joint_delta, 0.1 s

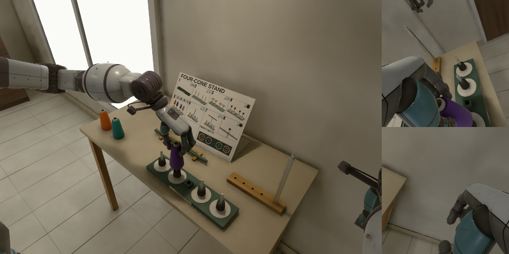R joints 88 68 -79 90 66 -49 28, 776 -497 242, -1 -1 -100, 100 0 -1, 20, tips 24 30 133, 25 87 135, 9 54 93. L joints 61 47 -59 120 59 -63 2, 565 53 183, 1 0 -100, -49 87 0, 32, tips 21 -30 153, 33 -82 154, 9 -82 154. Torso joints 519. Base. Camera 204 -492 789, 49 62 -61, 79 -61 1

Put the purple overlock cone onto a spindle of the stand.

R500500500500500500500501t500499500i500500500m500500499 L480496492484482522488485t501485497i499507498m500508497 B500500500
